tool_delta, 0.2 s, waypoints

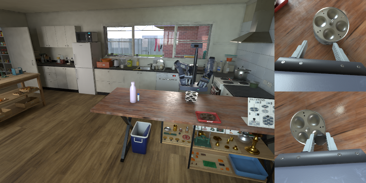R 725 636 2056, -3 99 -14, -87 4 49, 30. L 916 665 2038, -53 80 -28, -46 0 89, 70. Base. Camera 894, 0 34 94, 100 0 0

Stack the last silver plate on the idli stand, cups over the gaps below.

R496454525498488481470 L465473457509499488500 B500500500
